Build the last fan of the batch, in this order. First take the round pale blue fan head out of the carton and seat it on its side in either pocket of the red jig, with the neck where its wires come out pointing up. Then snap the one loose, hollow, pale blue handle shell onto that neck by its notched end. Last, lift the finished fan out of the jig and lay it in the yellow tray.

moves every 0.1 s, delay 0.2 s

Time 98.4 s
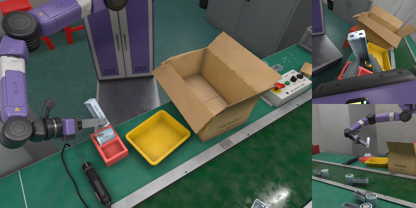C550 R455667372571548552571451450035e394605416

R500498501527519520500
R500499500519514514500
R500503500510507507500
R500507501e499510500
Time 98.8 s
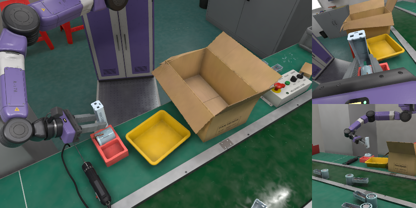C550 R455667372570549552558504418035e398597414

R500513501e497517502
R501518501500500500500
R501521501
R500521501
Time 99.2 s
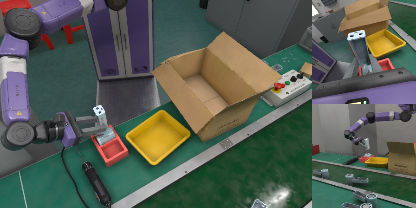C550 R455672372570548552554511417035e398601413

R500515501
R501509500
R501503500
hold
